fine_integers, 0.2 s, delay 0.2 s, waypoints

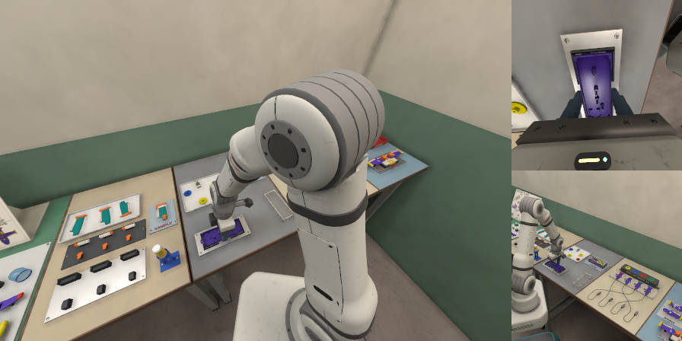R 284 317 829, -9 15 -99, -85 -53 0, 53. Base. Camera 4 159 1442, 71 8 -70, 11 -99 0
28399,31694,82927,-26614,14829,2238,5285,0,0,0

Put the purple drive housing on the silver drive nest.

28423,31734,82722,-26669,14753,2242,4339,1,0,5
